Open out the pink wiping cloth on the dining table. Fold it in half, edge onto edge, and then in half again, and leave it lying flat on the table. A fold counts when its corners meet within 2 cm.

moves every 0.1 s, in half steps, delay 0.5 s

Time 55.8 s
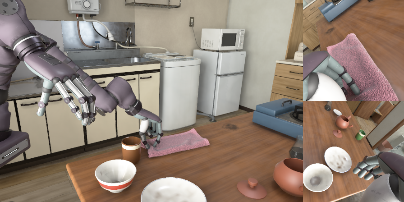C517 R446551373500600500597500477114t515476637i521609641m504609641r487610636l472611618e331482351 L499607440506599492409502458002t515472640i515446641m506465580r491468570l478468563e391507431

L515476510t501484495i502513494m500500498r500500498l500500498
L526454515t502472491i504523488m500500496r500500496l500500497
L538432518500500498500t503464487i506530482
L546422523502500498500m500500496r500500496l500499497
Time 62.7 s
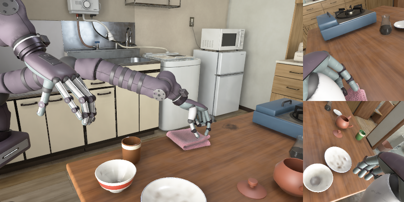C517 R446551373500600500597500477114t515476637i521609641m504609641r487610636l472611618e331482351 L548600448520592465410503456012t515479639i515438640m507465580r491468570l478468563e420539458

Li500500501
L498490500
L498478500i500499501
L498458500
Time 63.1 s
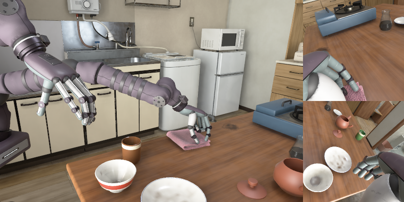C517 R446551373500600500597500477114t515476637i521609641m504609641r487610636l472611618e331482351 L548605448521591465410503456012t515479639i515438640m507465580r491468570l478468563e421541458

L494442501t500500501
L484432502
L472432503i500500499
L473450503t500500499
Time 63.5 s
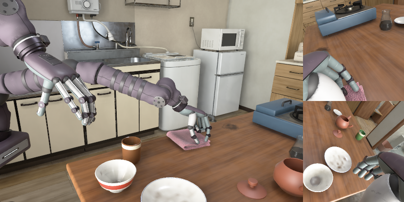C517 R446551373500600500597500477114t515476637i521609641m504609641r487610636l472611618e331482351 L548605448521591465410503456012t515479639i515438641m507465580r491468570l478468563e421541458

Lt500500499
hold
hold
hold
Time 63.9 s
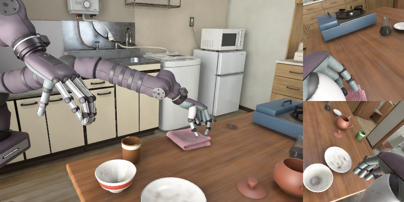C517 R446551373500600500597500477114t515476637i521609641m504609641r487610636l472611618e331482351 L547597448521591465410503456013t515479640i515437641m507465580r491468570l478468563e420537459

hold
hold
L480478502t500507500i500493500
L457458503t500519500i500481500
L427438506t500529500i500471500
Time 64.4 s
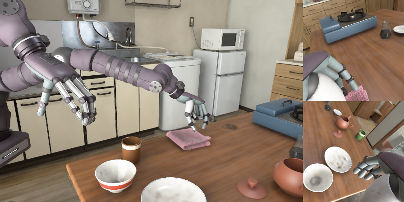C517 R446551373500600500597500477114t515476637i521609641m504609641r487610636l472611618e331482351 L545592449521591465410503456012t515479639i515437640m507465580r491468570l478468563e417530459

L405434507t500534499i500465500
L388440511t500528498i500472500
L382450513
L392464512t500507498
L411476508
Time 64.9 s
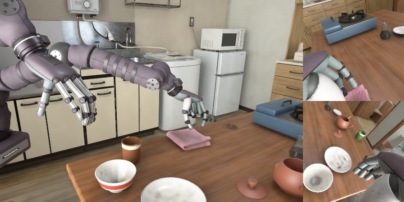C517 R446551373500600500597500477114t515476637i521609641m504609641r487610636l472611618e331482351 L541589449521591465410504456031t515491640i515424641m507465580r491468570l478468563e415526459

L441488505
hold
hold
hold
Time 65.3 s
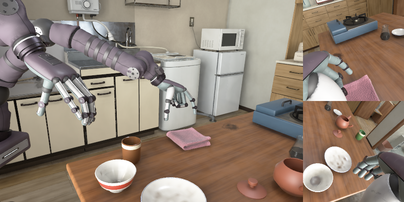C517 R446551373500600500597500477114t515476637i521609641m504609641r487610636l472611618e331482351 L524579451521591465410504456080t515524638i515392641m507465580r491468570l478468563e401506459

hold
hold
hold
hold
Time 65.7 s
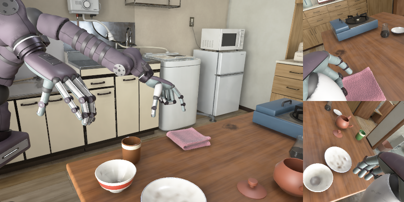C517 R446551373500600500597500477114t515476637i521609641m504609641r487610636l472611618e331482352 L515577451521591465410504456081t515524637i515391641m507465580r491468570l478468563e392497459

hold
hold
hold
hold
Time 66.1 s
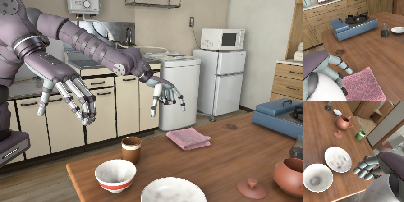C517 R446551373500600500597500477114t515476637i521609641m504609641r487610636l472611618e331482351 L515577452521591465410503456081t515524637i515391641m507465580r491468570l478468563e392497459

hold
hold
hold
hold
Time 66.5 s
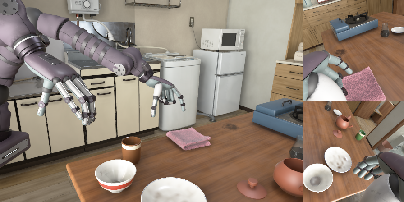C517 R446551373500600500597500477114t515476637i521609641m504609641r487610636l472611618e331482351 L515577452521591465410503456081t515524637i515391641m507465580r491468570l478468563e392497459

done
